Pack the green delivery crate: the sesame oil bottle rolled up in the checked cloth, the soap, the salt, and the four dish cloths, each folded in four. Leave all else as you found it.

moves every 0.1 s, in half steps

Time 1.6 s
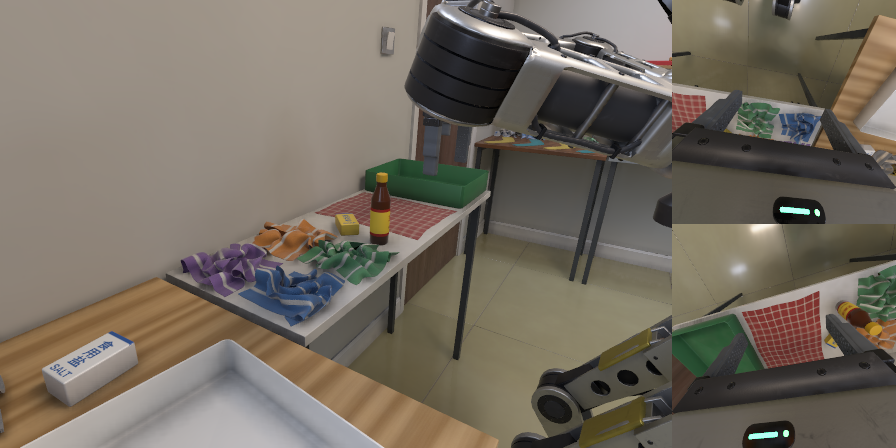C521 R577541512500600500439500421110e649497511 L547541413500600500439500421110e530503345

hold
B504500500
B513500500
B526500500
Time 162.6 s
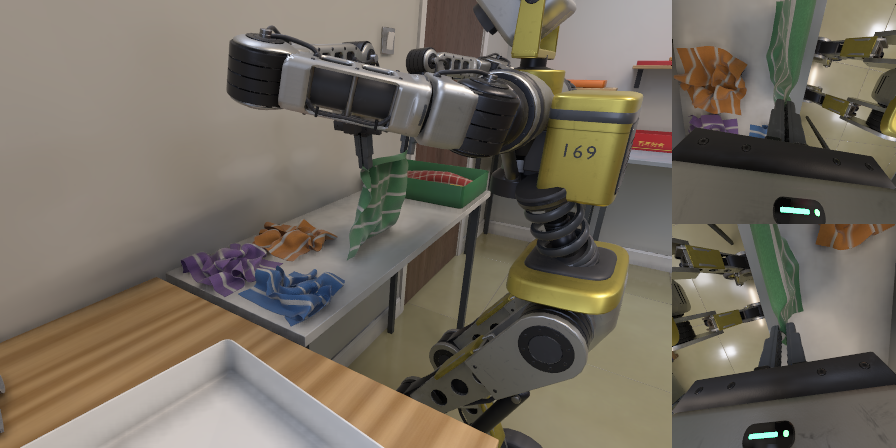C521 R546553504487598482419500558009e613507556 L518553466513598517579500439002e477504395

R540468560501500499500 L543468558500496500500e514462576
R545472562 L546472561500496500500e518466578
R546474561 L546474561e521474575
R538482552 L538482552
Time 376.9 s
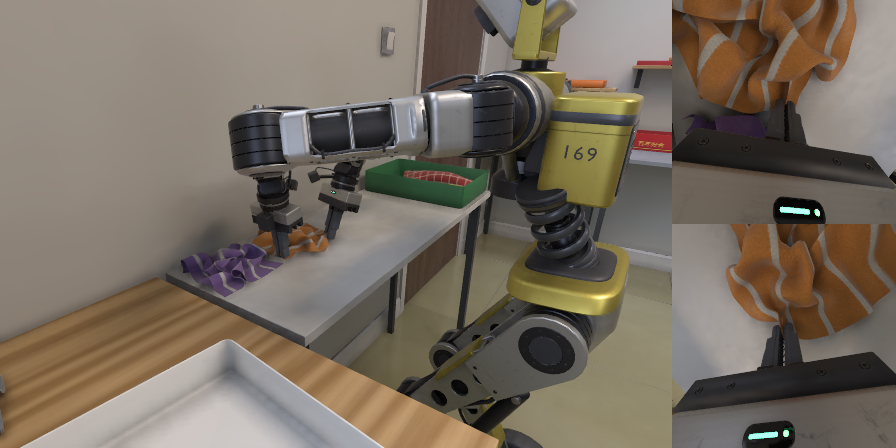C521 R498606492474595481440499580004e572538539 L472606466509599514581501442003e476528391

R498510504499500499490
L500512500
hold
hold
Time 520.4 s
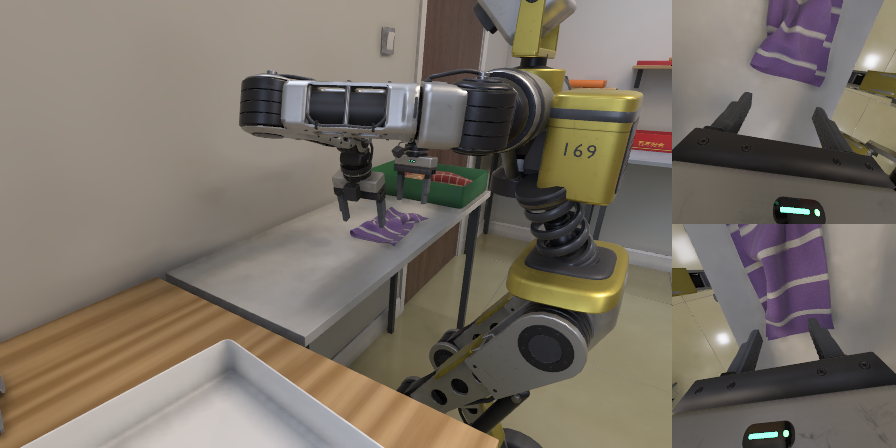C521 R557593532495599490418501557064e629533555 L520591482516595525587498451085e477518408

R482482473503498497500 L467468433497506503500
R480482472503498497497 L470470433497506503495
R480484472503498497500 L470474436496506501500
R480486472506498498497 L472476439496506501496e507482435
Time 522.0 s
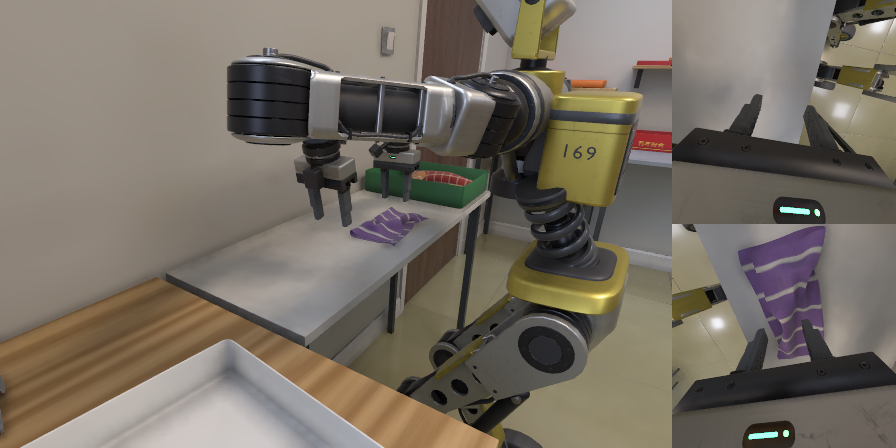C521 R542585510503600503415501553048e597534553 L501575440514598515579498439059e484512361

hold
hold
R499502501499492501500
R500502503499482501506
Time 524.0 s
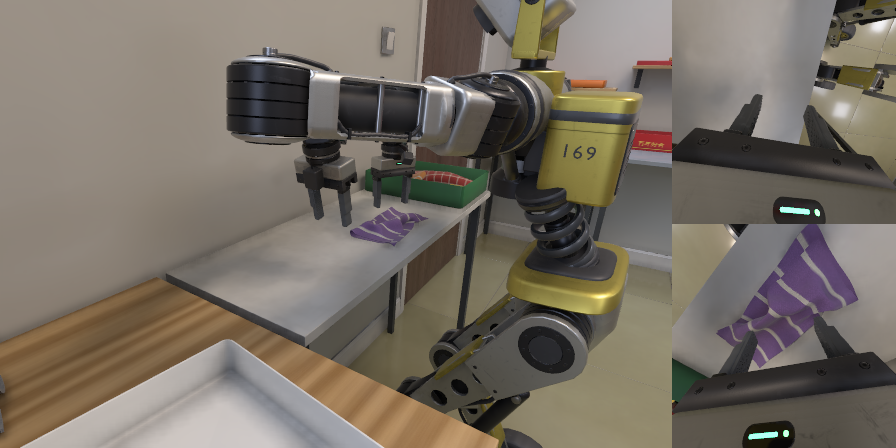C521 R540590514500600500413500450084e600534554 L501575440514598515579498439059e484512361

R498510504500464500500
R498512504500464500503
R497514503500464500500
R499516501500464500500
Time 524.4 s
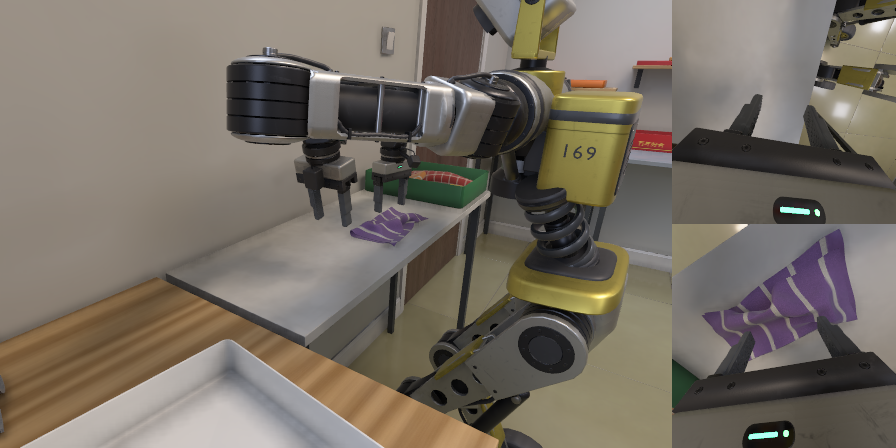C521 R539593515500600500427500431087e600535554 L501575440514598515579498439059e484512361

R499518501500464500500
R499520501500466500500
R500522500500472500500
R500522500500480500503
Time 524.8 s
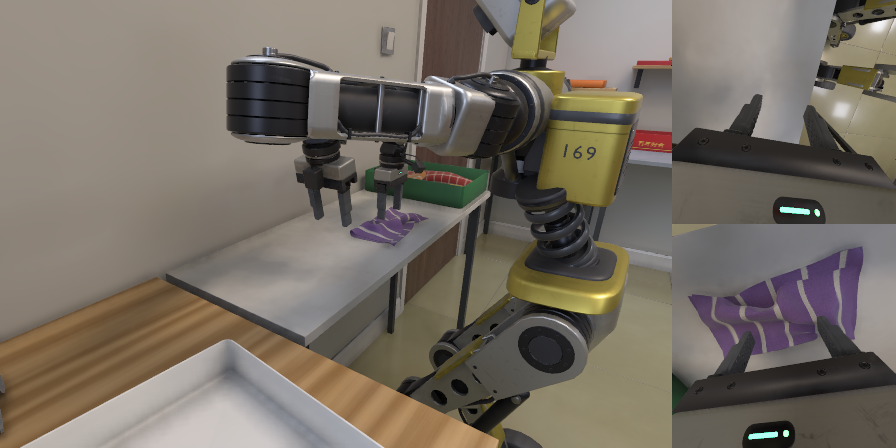C521 R539598515500600500448500415087e600536553 L501575440514598515579498439059e484512361

R500514500500490500500
hold
R500500500
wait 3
R500504500
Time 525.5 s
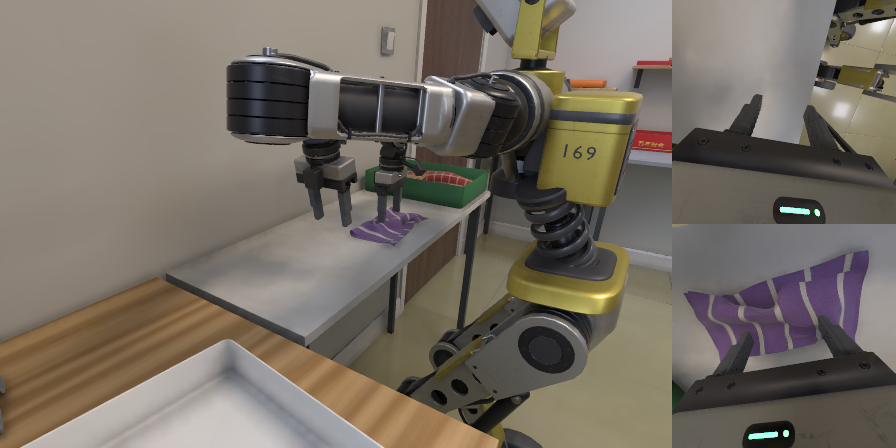C521 R539599515500600500450500413090e600537553 L501575440514598515579498439059e484512361

R500510500
R500516500
R500520500
R500522500
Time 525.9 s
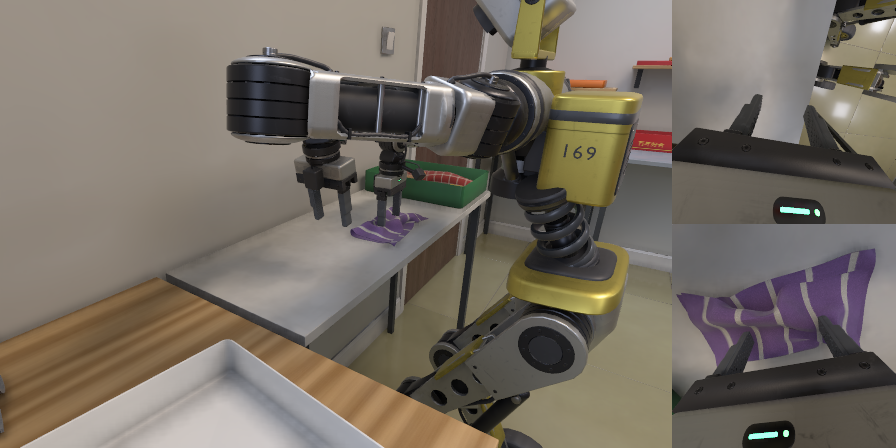C521 R539602515500600500450500413090e600538553 L501575440514598515579498439059e484512361

R500522500
R500516500
R500510500
R500506500501500499497
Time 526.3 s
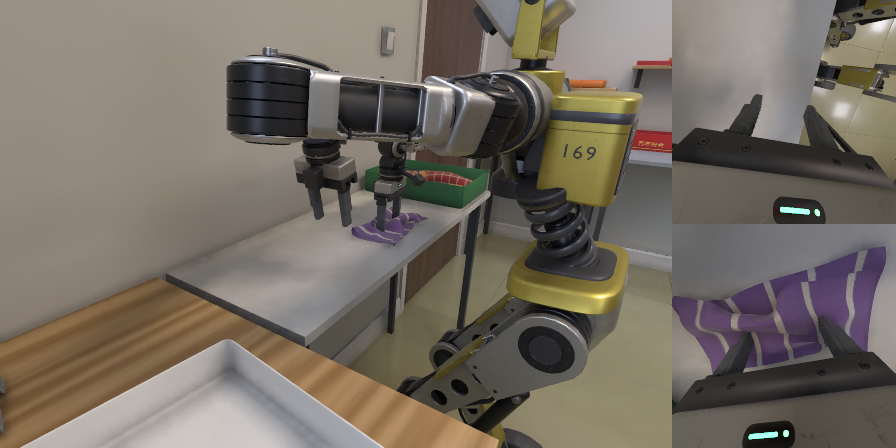C521 R539605515500600500450500413090e600539552 L501575440514598515579498439059e484512361

hold
hold
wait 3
R501502501
R501506501500500500503
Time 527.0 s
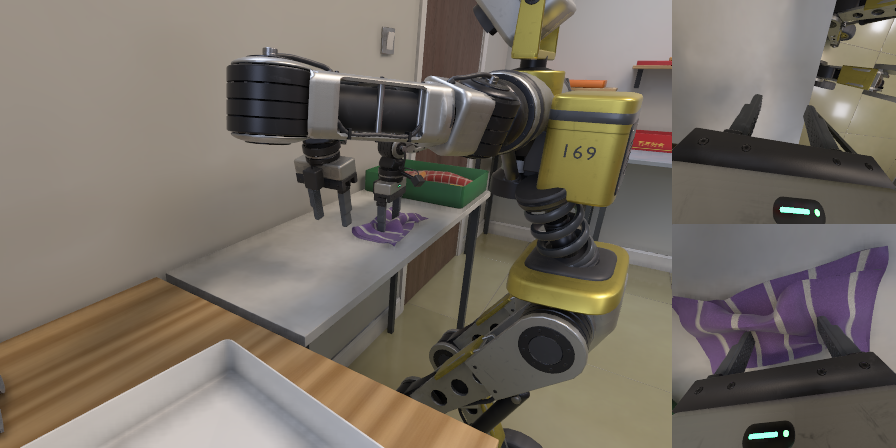C521 R539606515501600500450500413087e599540552 L501575440514598515579498439059e484512361

R500508500
R500504500500500500497
R500504500
R500506500
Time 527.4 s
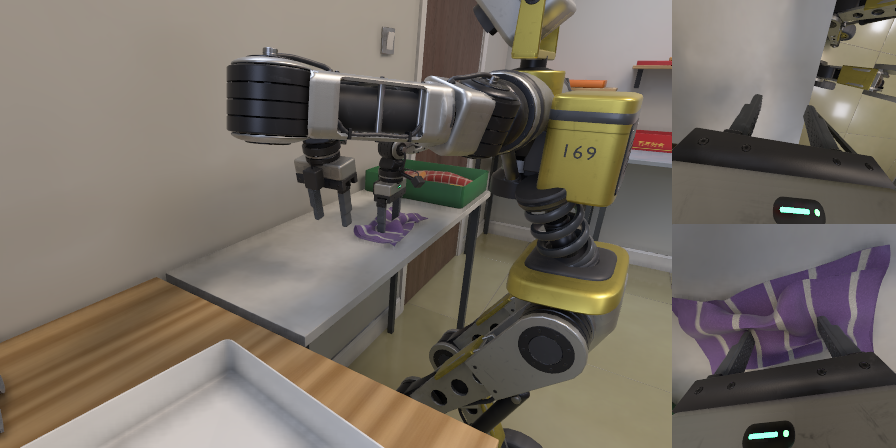C521 R539606515500600500450500413087e600540552 L501575440514598515579498439059e484512361

R500506500500500500493
hold
hold
hold
R503508500500500500492
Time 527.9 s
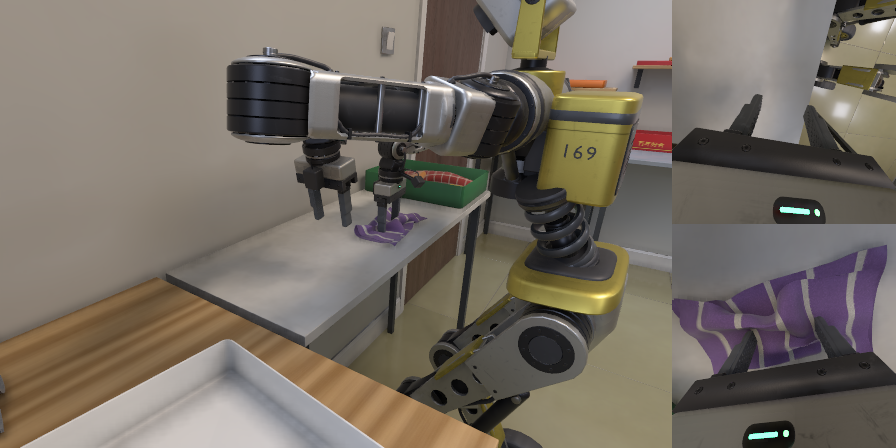C521 R539606515500600500450500413081e600540552 L501575440514598515579498439059e484512361

hold
R503506500
hold
R501506499499500499493
R501508499 L500500500
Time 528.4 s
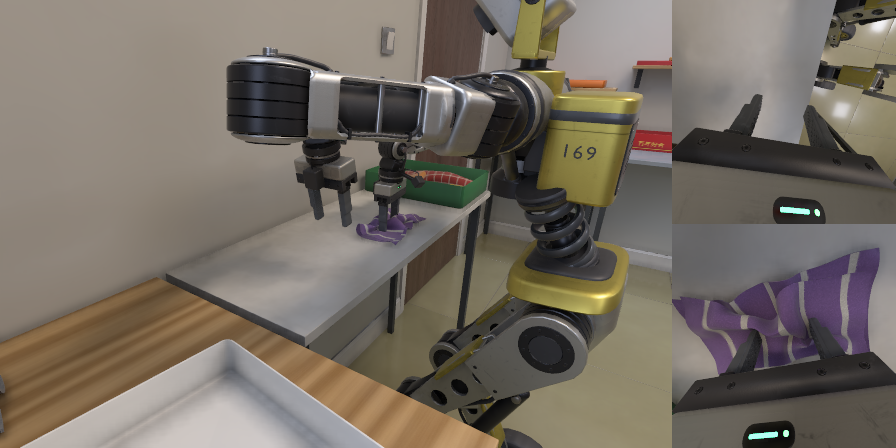C521 R539606515500600500450500413066e600540552 L501575440514598515579498439059e484512361

hold
hold
R503506500500500500493
hold
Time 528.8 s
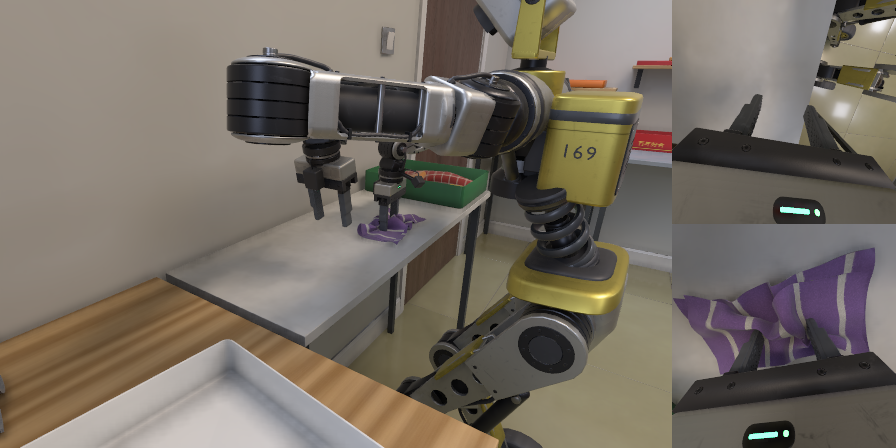C521 R539606515500600500450500413060e600540552 L501575440514598515579498439059e484512361

hold
R501508499
R501508499499500499492
hold
hold
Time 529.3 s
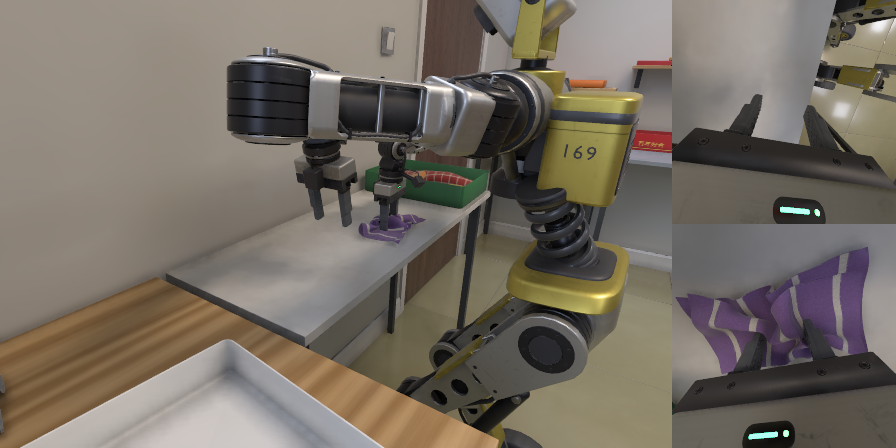C521 R539606515500600500450500413052e600540552 L501575440514598515579498439059e484512361

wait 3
R503508500500500500503
hold
R503508500500502500509
hold
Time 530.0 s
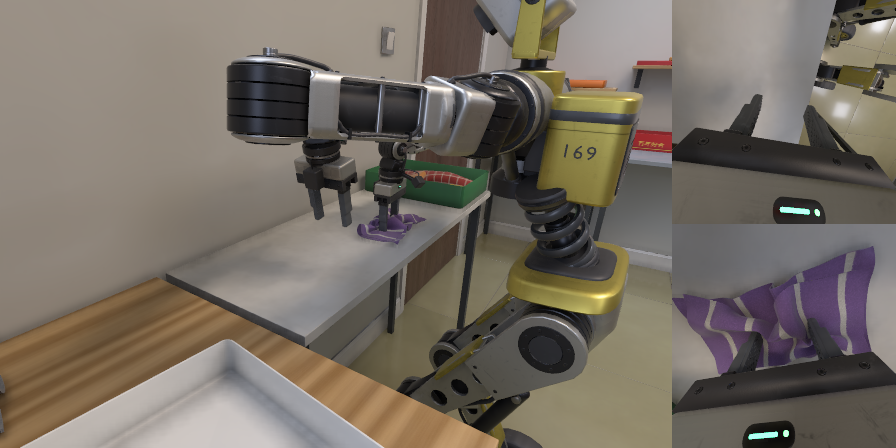C521 R539606515499600500450500413064e600540552 L501575440514598515579498439059e484512361

R503510500499500499500
hold
R503508500500500497509
hold
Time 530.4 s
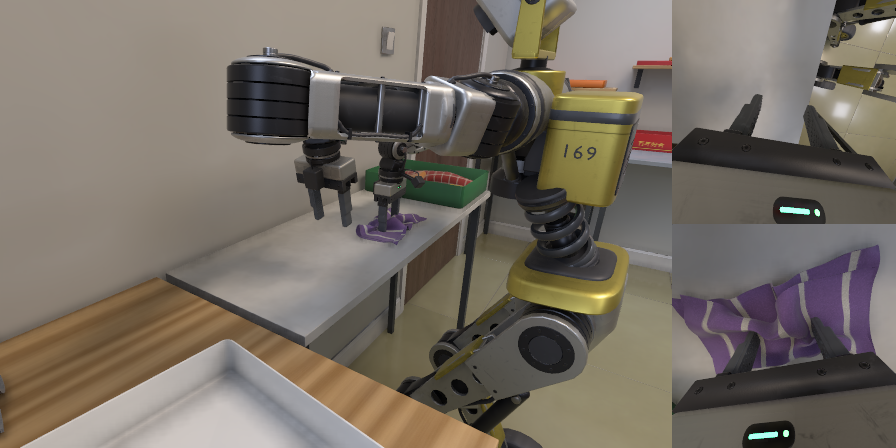C521 R539606515500600500450500413072e600540552 L501575440514598515579498439059e484512361

R501510499
hold
R503510500500500500509
hold
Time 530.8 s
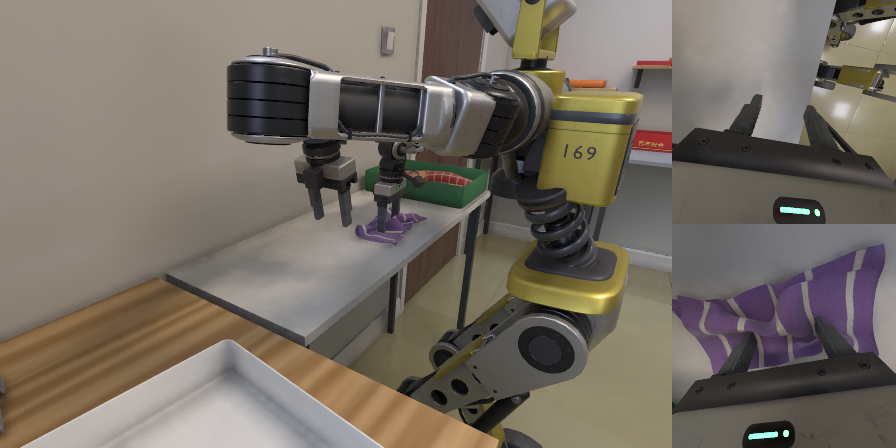C521 R539606515499600500450500413081e600540552 L501575440514598515579498439059e484512361

R503508500
hold
R503510500499500499510
hold
hold
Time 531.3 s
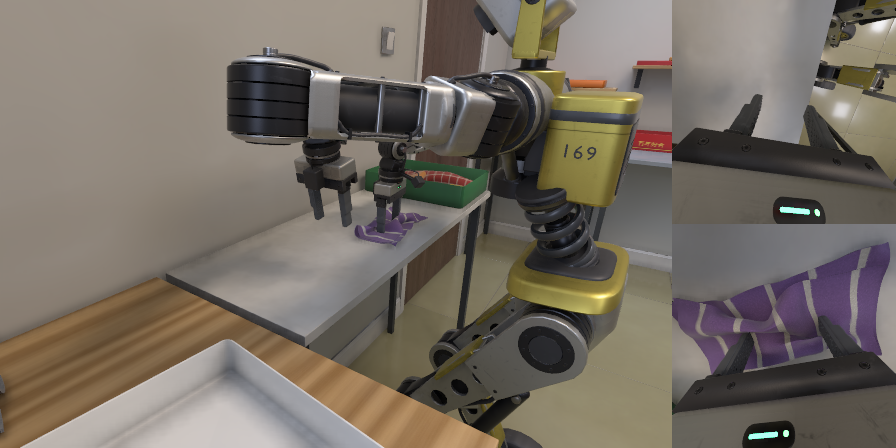C521 R539606515500600500450500413090e600540552 L501575440514598515579498439059e484512361

hold
R503508500500500500509
hold
hold
R503510500
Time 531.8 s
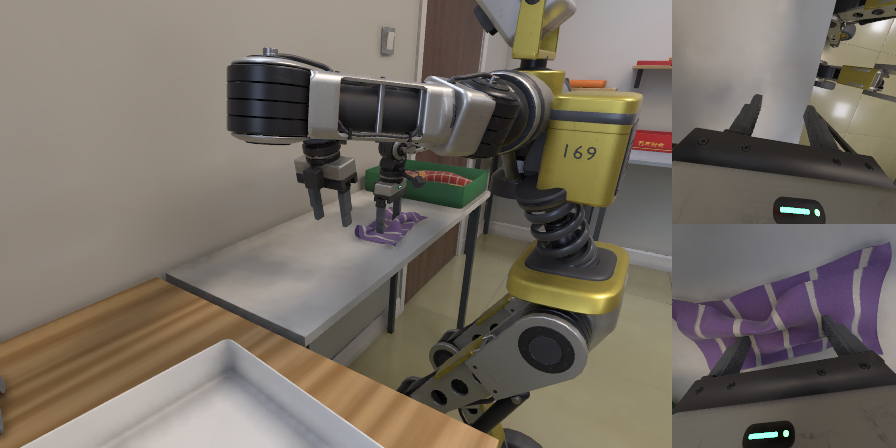C521 R539606515499600500450500413099e600540552 L501575440514598515579498439059e484512361

R503510500499500499509
hold
hold
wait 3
R501496501
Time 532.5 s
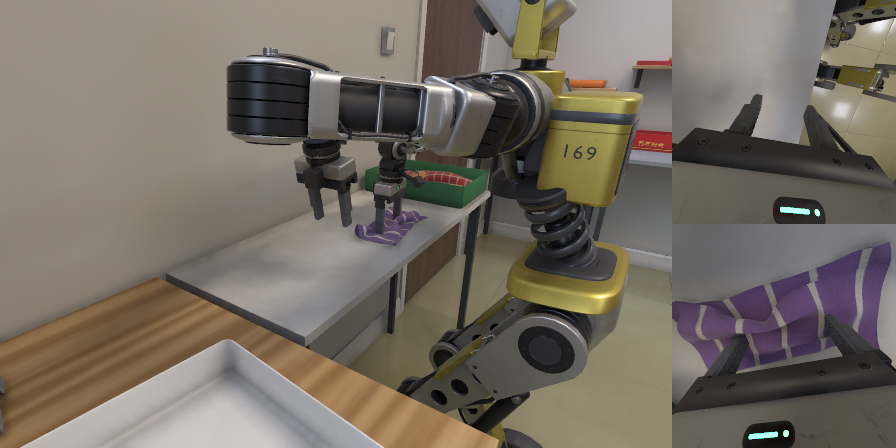C521 R539606515500600500450500413107e600540552 L501575440514598515579498439059e484512361

R503490500499502499500
R500478500500504500497
R500468500500506500500
R500464500500508500500
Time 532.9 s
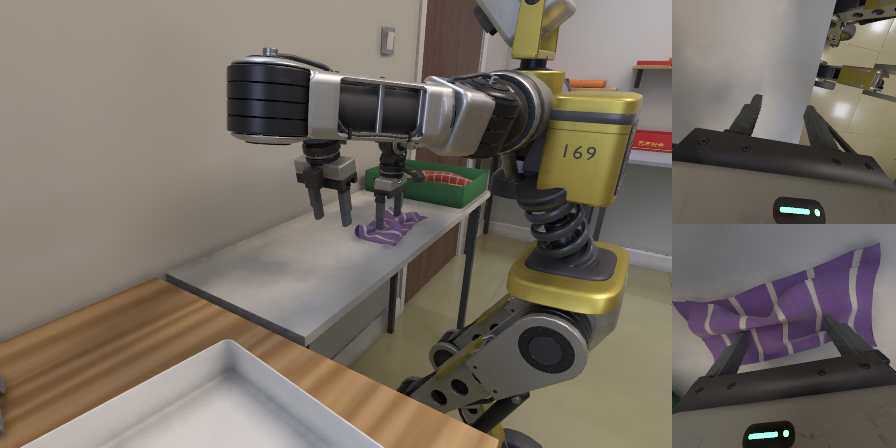C521 R539603515500600500449500414105e600538553 L501575440514598515579498439059e484512361

R503468500499510499500
R501474499499512499500
R499478499500514500494
R499482496500516500500
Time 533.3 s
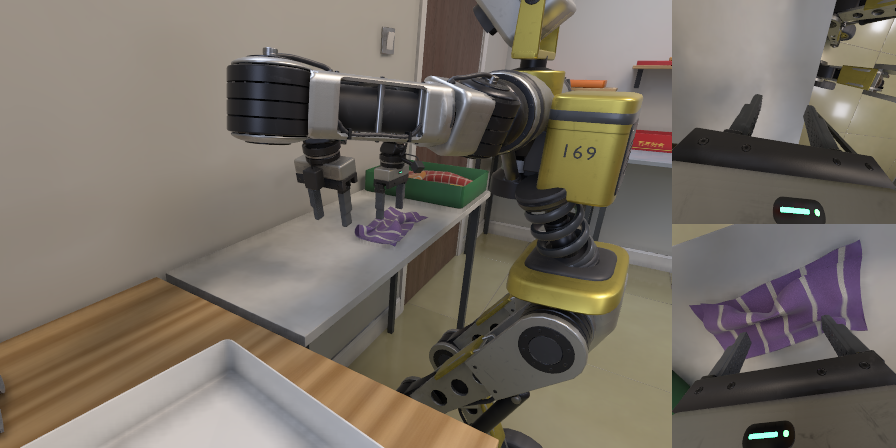C521 R539597515501600500442500419099e600536553 L501575440514598515579498439059e484512361

R498484494500520500495
R495486491500526500500
R495486488500530500494
R494488484500532500500
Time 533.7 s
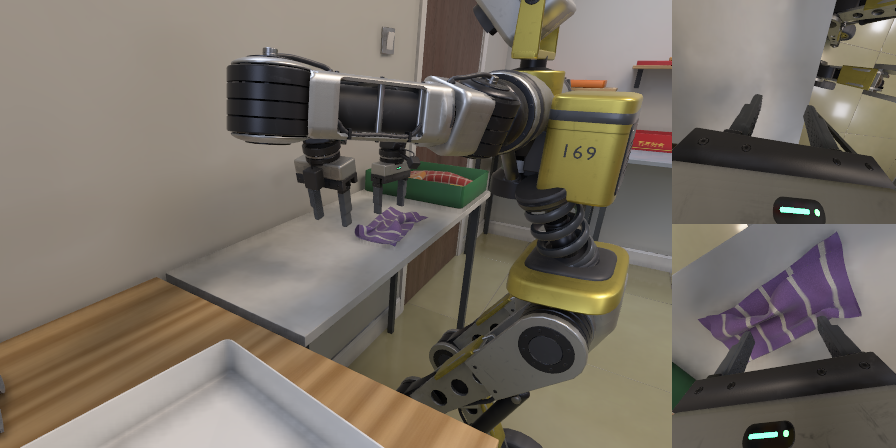C521 R538593513500600499427500432088e599535553 L501575440514598515579498439059e484512361

R493490483500534500495
R491490481500536500500
R491492481500538500495
R493494480500538500500
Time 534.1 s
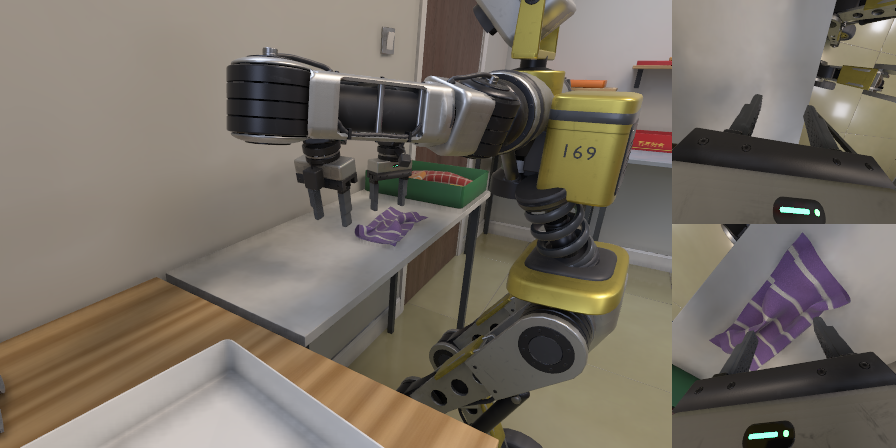C521 R537591509500600500411500454078e595536552 L501575440514598515579498439059e484512361

R493496480500536500495
R493496483500534500500
R491498484500532500496
R491500484500530500500
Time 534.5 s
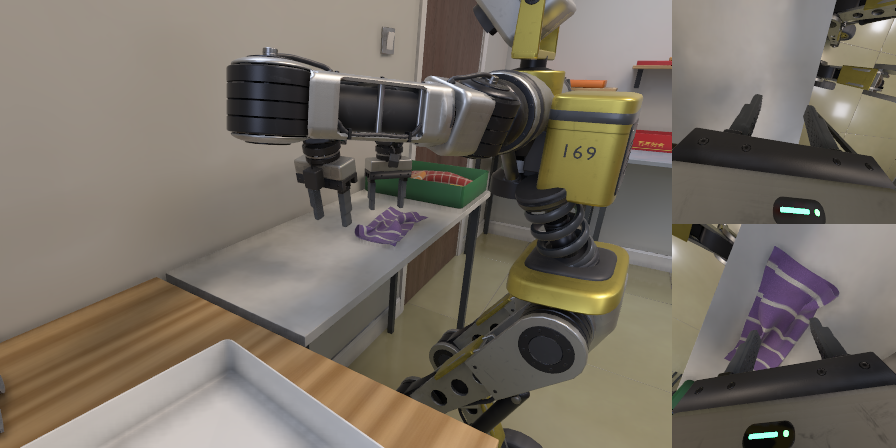C521 R535590506500600500403500475069e592537550 L501575440514598515579498439059e484512361

R493502483500530500495
R494502484501530499500
R492504485501532499495
R491504484503532500500
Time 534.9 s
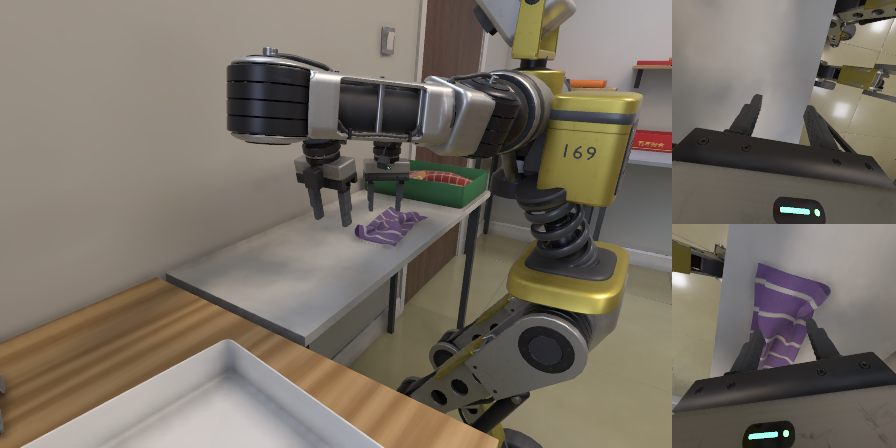C521 R534590502501600500400501497059e588539549 L501575440514598515579498439059e484512361

R491504484503532500496
R493506483503530500500
R494508484503532500495
R493510483503532500500
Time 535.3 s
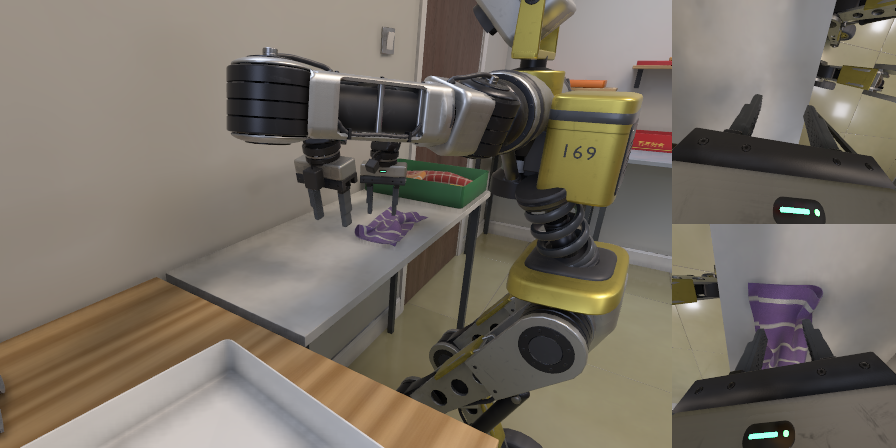C521 R532591498501600502403500524050e584540546 L501575440514598515579498439059e484512361

R493510483503532500500
R494508487503526500500
R495506491501518499500
R498504494
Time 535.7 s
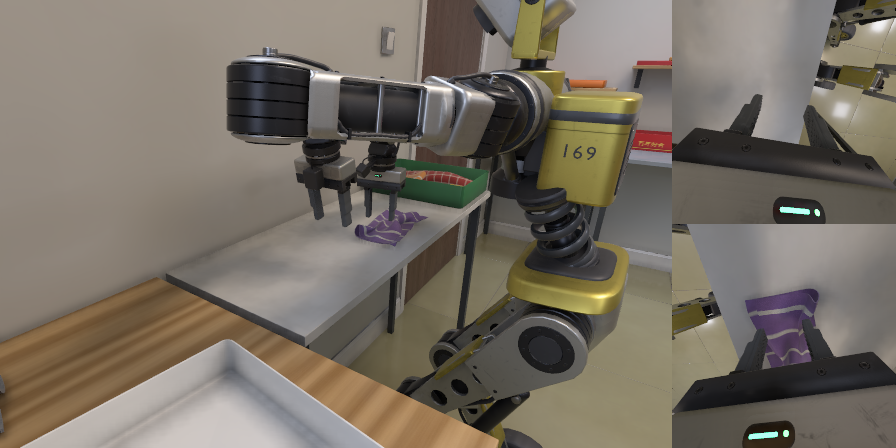C521 R530593495502600504409500542050e581542544 L501575440514598515579498439059e484512361

R499502499500502500497
R500500500500500500497
hold
hold
hold
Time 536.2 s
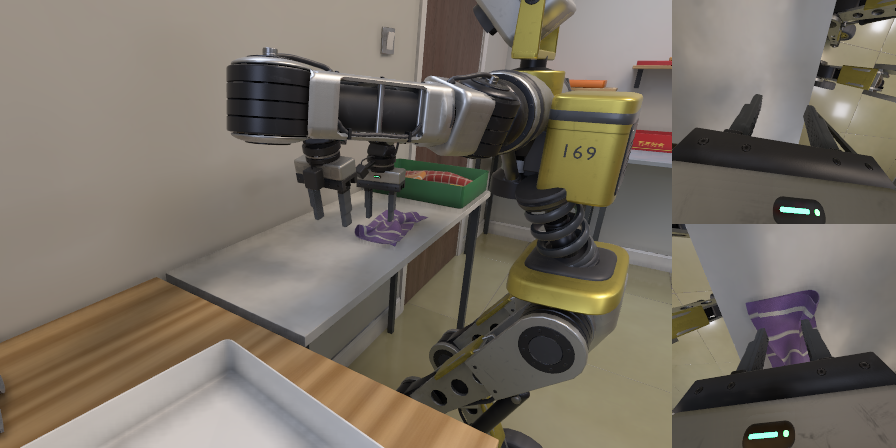C521 R530593495502600504410500543047e581542543 L501575440514598515579498439059e484512361

R505496512499502501500 L502500509501500501500
R508492525497502503500 L505502517501500501497
R512490540496502504500 L510502529
R514488549494502502500 L511502536501500501495
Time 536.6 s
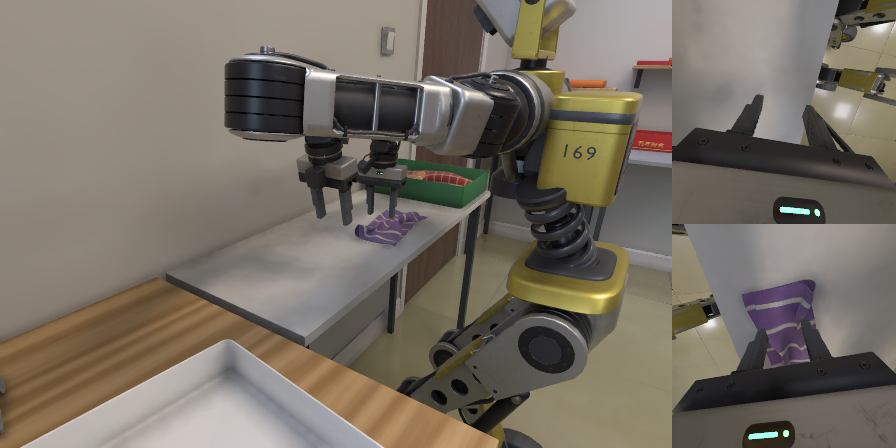C521 R531592499501600502410500544047e586541546 L502575443513598515579499439056e483512365

R517486552493502504500 L512504540
R517486552493502504500 L512506543503498500497
R515492550494502502500 L511506546
R514496549494502502500 L511506546501500501500
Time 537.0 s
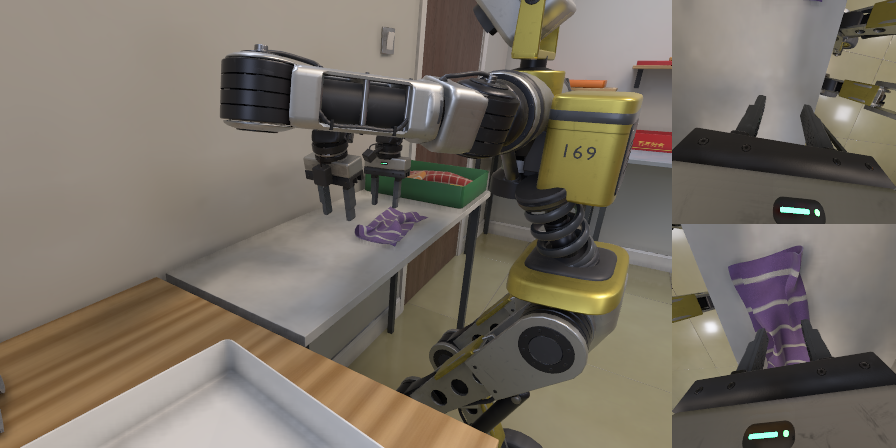C521 R535589511498600497411500546047e597539552 L505576453513598516579500439049e479511375

R513498547494502502500 L513506547
R513498547494502502497 L514508549500502500497e490494557
R511500546496502501500 L512512553e491496559
R510500545497502503500 L511514554e495498563
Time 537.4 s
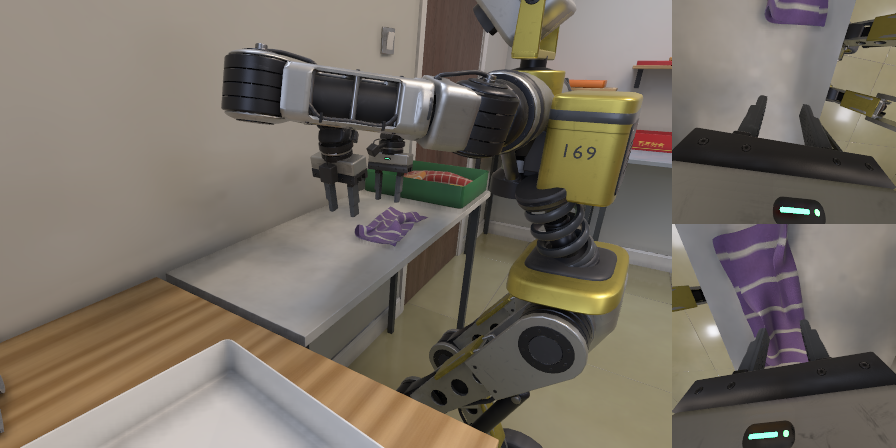C521 R538589521496600493412500547044e606538554 L507578463513598516579500438046e477510388

R510500542496500504500 L511514554500502500500
R510498542494500502500 L512516556500502500496
R510500542496502501500 L512518556503502500500
R510500542497502503500 L512518556503502500500
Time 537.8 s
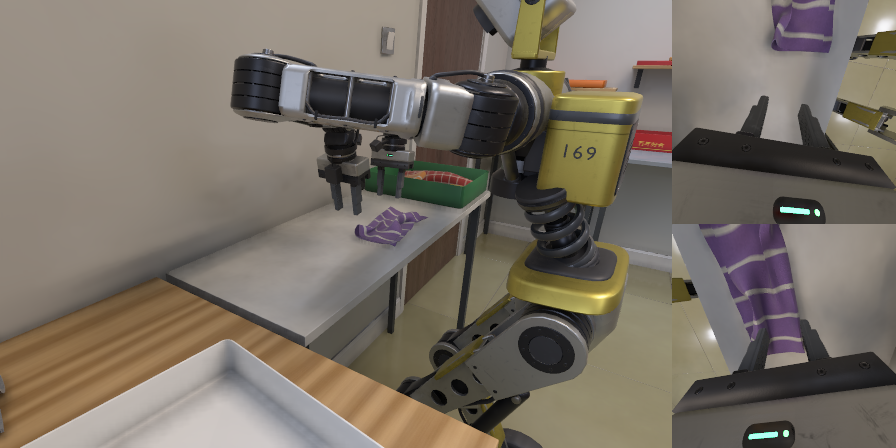C521 R540589530494599489412500548044e613537555 L510582475513598516578500437042e477511401

R509500540497500503500 L515518553500504500500
R509502540497500503500 L515518553
R510506539496502501500 L514520549499502501500
R512508538 L514522549500502503497
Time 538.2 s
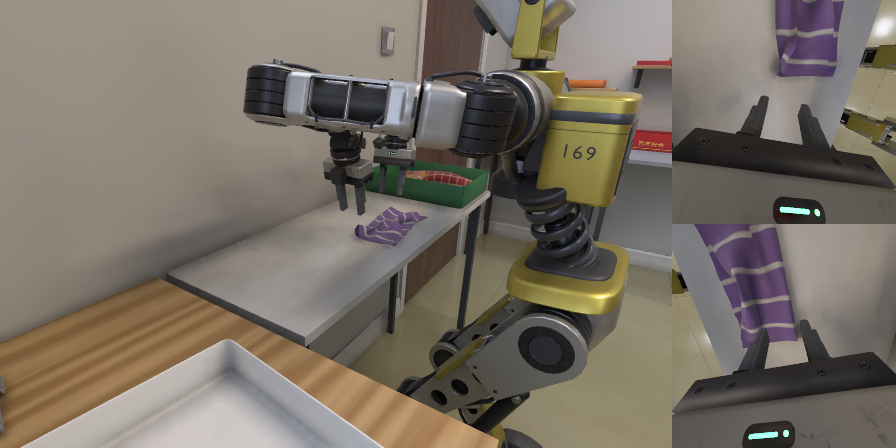C521 R542589539493599487412500548044e618536556 L513586487513598515577500436042e479514414

R511512536499502501500 L516524548500504503500
R509514535499502501500 L516524548497504503500
R507512529499502501500 L513520539
R506508519 L510514526499502501500
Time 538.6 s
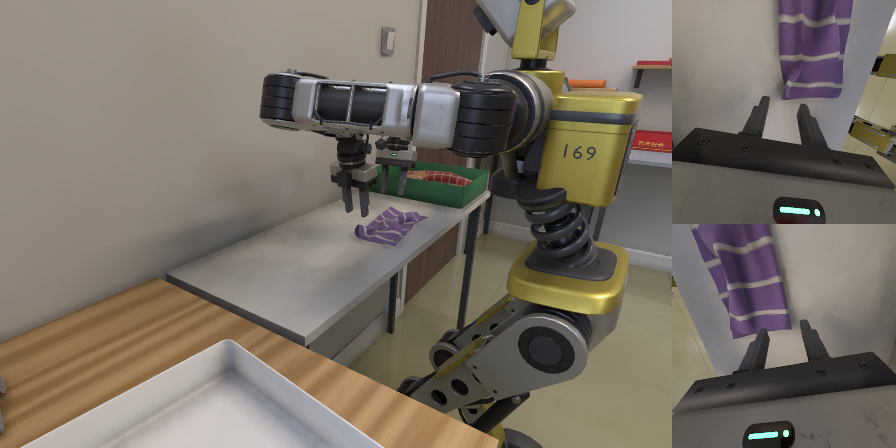C521 R544592546492599485413500549044e621536556 L516590496512598513575500434039e482517425

R504504510 L503508513
hold
hold
hold
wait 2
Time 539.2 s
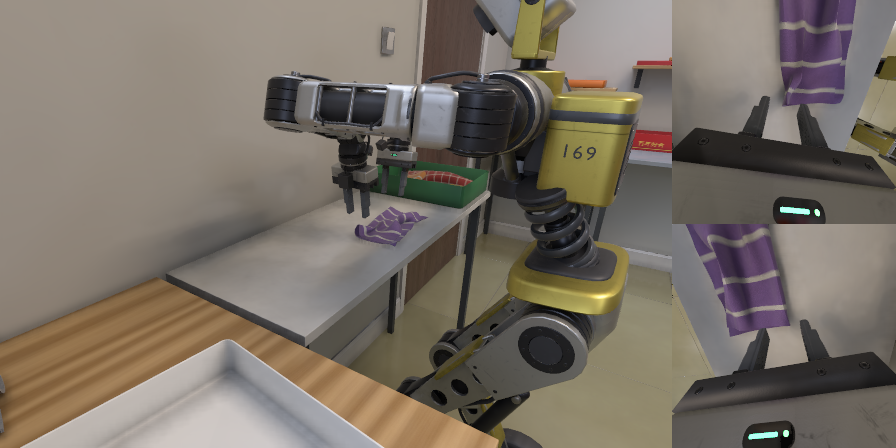C521 R545593547492599486413500550044e622536556 L517592498512598513575500433039e483518427

R500504497 L500502500495500497500
R500510497 L501506501491500492500
R503518497 L503510503487500488500
R504520496 L503514503484500485500
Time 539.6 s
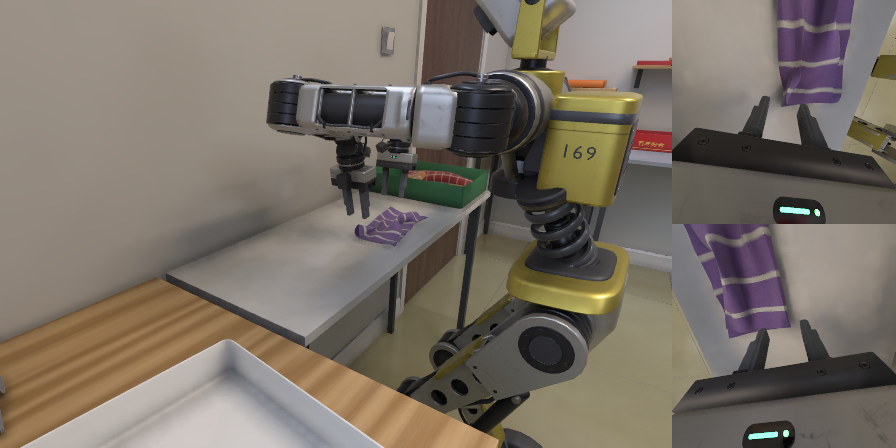C521 R545594547491599486413500549044e622537555 L517592498515598508575494434039e484520429

R504520496 L503516500483500483500
R503520497501500499500 L504518499484500485500
R503520497 L504520499487500488500
R503520497501500499500 L506522498488502489500
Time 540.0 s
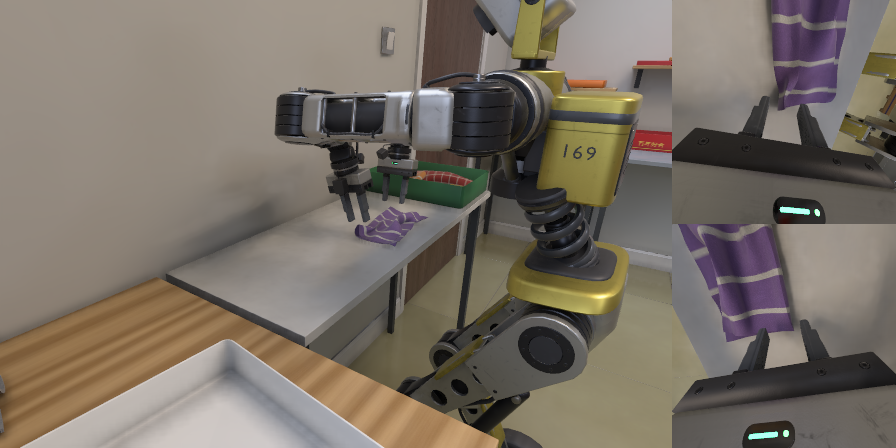C521 R546598546492599486413500549044e622538555 L518596498526596496573478435039e487525433

R501520499 L506524495491502490500
R501520499501500499500 L509524495494502490496
R501516499 L506520495495502494500
R500512500 L503512497497500497490
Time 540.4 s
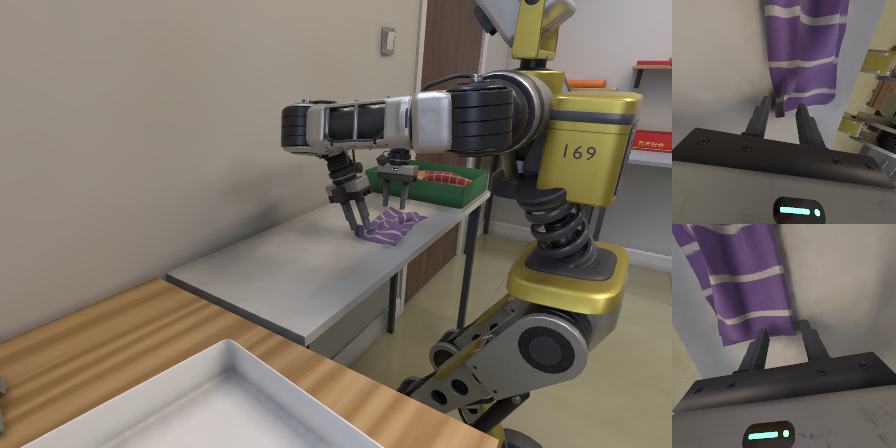C521 R546603546493599487413500549044e622540555 L519601497533594490570468436035e488530435

R501508501 L501506499499500499500
R501506501 L500502500499500499490
R500504500 L500502500500500500500
R500504500 L500502500500500500492
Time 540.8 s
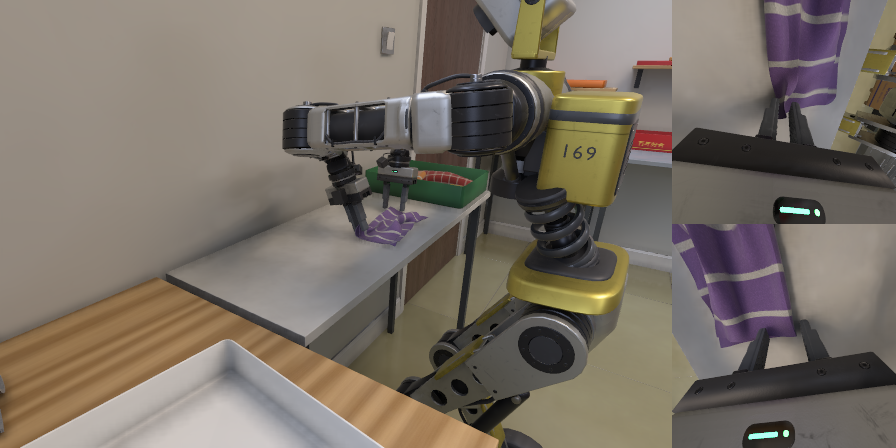C521 R546604546493599487413500549044e622540555 L519602497535593488569466436015e489530435

R500504500 L500500500
hold
R500502500
L500500500500500500495
